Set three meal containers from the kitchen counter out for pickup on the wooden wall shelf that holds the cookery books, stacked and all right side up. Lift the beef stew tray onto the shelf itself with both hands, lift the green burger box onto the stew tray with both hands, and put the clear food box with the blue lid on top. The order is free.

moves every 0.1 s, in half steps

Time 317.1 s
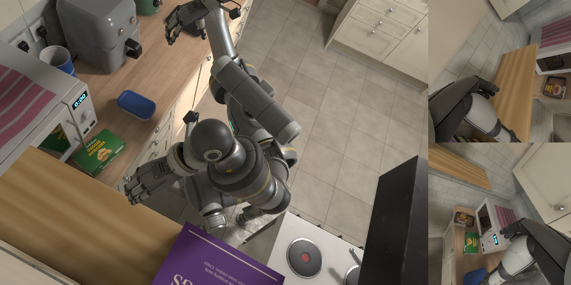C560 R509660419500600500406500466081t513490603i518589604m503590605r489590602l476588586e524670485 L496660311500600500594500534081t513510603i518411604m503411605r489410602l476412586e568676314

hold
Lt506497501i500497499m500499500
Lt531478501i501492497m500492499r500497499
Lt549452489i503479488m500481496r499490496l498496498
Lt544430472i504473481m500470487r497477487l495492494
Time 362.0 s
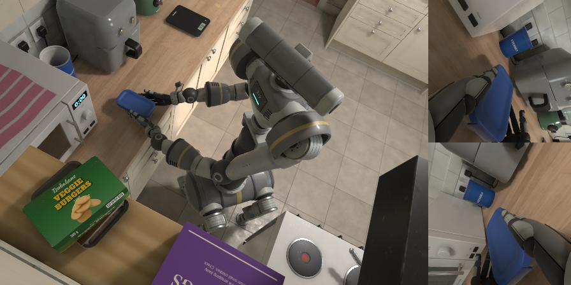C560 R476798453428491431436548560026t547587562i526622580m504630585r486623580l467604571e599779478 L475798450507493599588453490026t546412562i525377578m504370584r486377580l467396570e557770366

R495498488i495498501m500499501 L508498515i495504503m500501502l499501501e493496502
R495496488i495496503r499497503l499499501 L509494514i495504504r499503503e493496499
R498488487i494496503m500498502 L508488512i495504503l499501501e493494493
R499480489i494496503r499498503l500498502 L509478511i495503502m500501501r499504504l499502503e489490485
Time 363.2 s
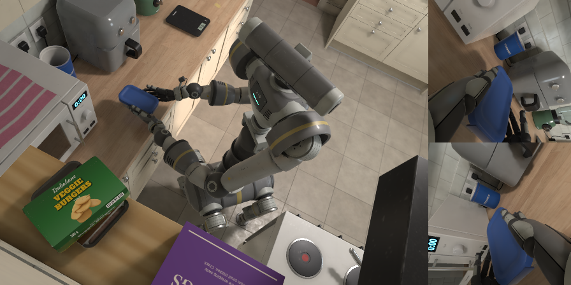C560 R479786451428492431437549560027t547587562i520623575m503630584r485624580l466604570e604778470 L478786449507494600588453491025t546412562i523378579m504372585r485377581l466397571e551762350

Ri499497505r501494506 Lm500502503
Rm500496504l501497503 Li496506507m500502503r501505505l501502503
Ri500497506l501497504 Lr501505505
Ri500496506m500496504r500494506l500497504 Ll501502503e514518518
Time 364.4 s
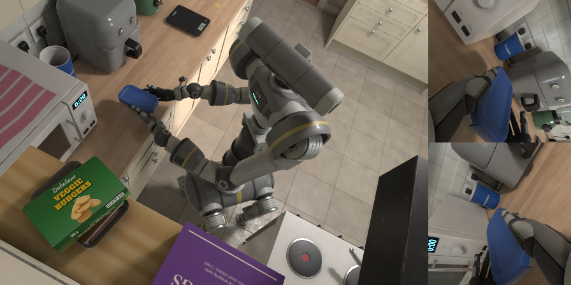C560 R479786452428493431437549561026t547587562i522623578m504629586r486622581l467603571e604778469 L478786449506494600588454492024t546412562i523379581m504372587r485379582l467398573e563773362

Ri500493508m499496504r499493507 Lm500501500
Ri500491510 Li495508508
Rl499498502 Li495508507
Ri500491510 Lr500504504l499501501
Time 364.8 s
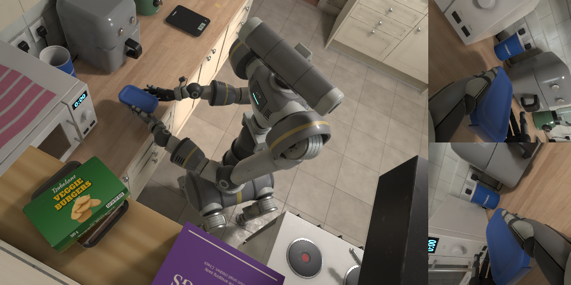C560 R479786452428492431437549561025t547587562i522622580m504628586r486621582l467602572e604778469 L478786449506494600588454492024t546412562i523379580m504372586r485379582l467397572e563773363

R493492478494490503500 L509494508506506497500m500500501
R491490468494488503500m499498503 L508492497504502498500e499500489
R489486450496482502500 L506488478504496498500l500501501e501498466
R485482430494476500500m499498502r499495505l498499502 L504482460506490497500i496511511r501504504e509500454
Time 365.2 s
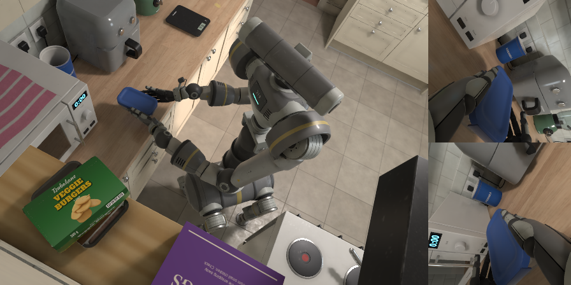C560 R479785448431493428435548558025t547587562i523621581m504628587r486621582l467602572e603779470 L477785444501494600589454496025t546412562i522378579m504371586r484378582l466397572e564773358

R481474413493470502500m498497503 L500474443506486497500i496510510m500501500l500501500e520504454
R479468401494466503500i500493508m498499501 L498466431504482498500i496510511l500500499e532508459
R478456399496464502500i500492508l499499501 L496454429504478498500i496511511m500501501r502505505l500501500e538512473
R477442403494464500500 L495442437506478497500i496510510m500502502r502505506e538516491
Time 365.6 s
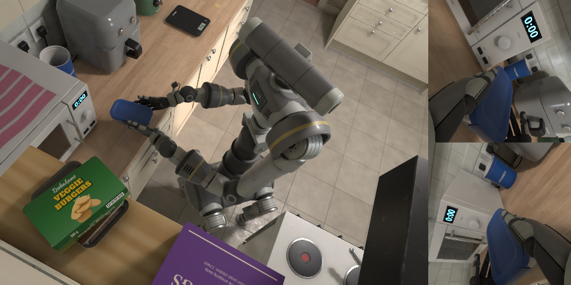C560 R475779430445492417425549545025t547587562i523622580m503628587r485621582l466603573e593781471 L474779427483494598588454512025t546412562i522378579m504371585r485378581l466397571e571775349

R479428413494466500500i500490510m499499501 L493430445507480498500i496511511
R480420420496466502500i500491509m499498502 L492420452506480500500m500501501l500501501
R482410424496466502500i500492508e403504521 L491412459506482500500i496511512m499502502e505504512
R484406431494468500500m499499500r498496505l500499500e391498534 L491408465506484500500i496512512l501501502e485492489
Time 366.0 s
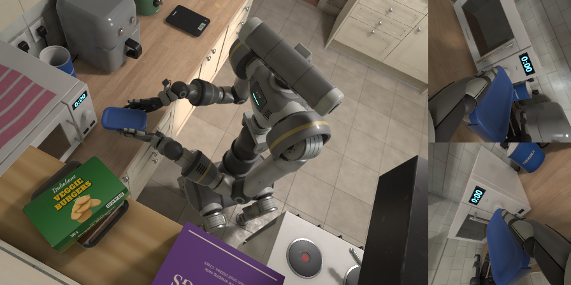C560 R471763416463493408418549529025t547587562i523621581m503628587r485621582l466603573e577784472 L471763412464494593584454530025t546412562i523378579m504371585r485378582l466397571e577778351

R486402438494470500500i500491508 L490402472506484500500i496513513e469480469
R487400445494470500500i499491509l500499500 L490398478506486500500i496512512m499502503e457470458
R490396448494472500500m500498502r499494506l500500499 L492396482506488500500i496512512e448460453
R490396451494474500500r499493507l500500499 L492396485506488500500l500501501e441452449
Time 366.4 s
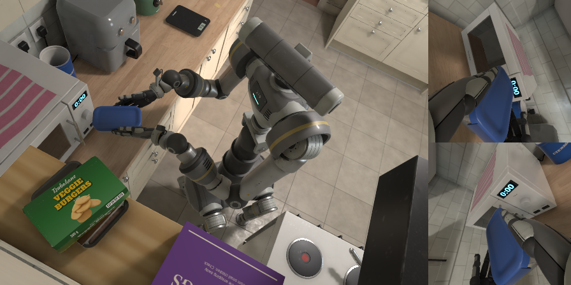C560 R468742407477493403414549516025t547587562i523621580m503628586r485622582l467602573e555782474 L468743403450495586578454543025t546412562i523378580m504372586r486378582l467397572e569773343

R492394452494474500500i499490510l499500498 L494394486507490501500m499500501e440448456
R492394455494474500500m500498502r498495505l499500498 L492394488507490501500l499501501e442454477
R495394458494474500500i499490510r498495504l499501497 L492394490507490501500i495512511m499500500e442456496
R496394459493474499500l499501496 L494394492504492501500m500502502r500504505l499501502e440444486
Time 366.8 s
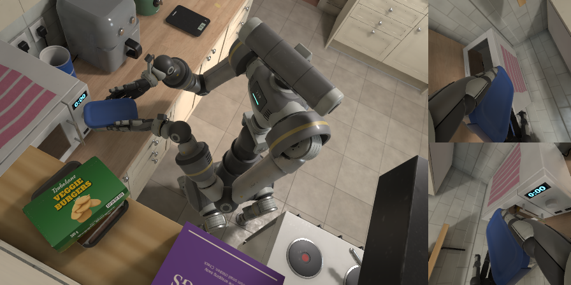C560 R465720400490493401413549505024t547587562i523621581m503627586r485621582l466602573e532774471 L466721397438495579571453553025t546412562i523378580m503371586r486378582l467397572e557763337

R498394458494476497500i499490510r498496503l499502496 L492392490504494501500i495513512e440434480
R499394453496476499500r498495504l499502496 L491394486506492503500i495514513m500501501r500504504l500501501e441436490
R499396453496476499500m500499502r498495505l500501498 L494394486506492503500i495515513m500500499l500502503e445438501
R501398455496476499500i498489511l501499502 L494394486506494503500r500504504l500501500e449436505
